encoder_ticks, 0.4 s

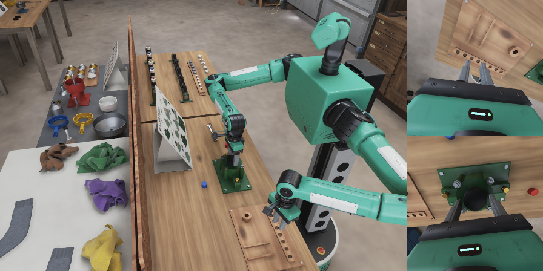R joints 73 18 -87 111 75 -94 88, 449 18 113, -1 -1 -100, 7 -100 1, 66. L joints 112 88 -120 127 -94 83 -125, 402 432 156, -1 0 -100, 27 -96 0, 24. Torso joints 691. Base. Camera 818 1016 1083, -17 -76 -62, -98 22 1
2884,2249,1063,3309,2900,975,3053,66,3321,3047,680,3497,974,2991,628,24,691,0,0,2048

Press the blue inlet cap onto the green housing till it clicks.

2901,2248,1069,3314,2919,969,3058,66,3320,3047,680,3497,973,2990,629,24,692,0,0,2048
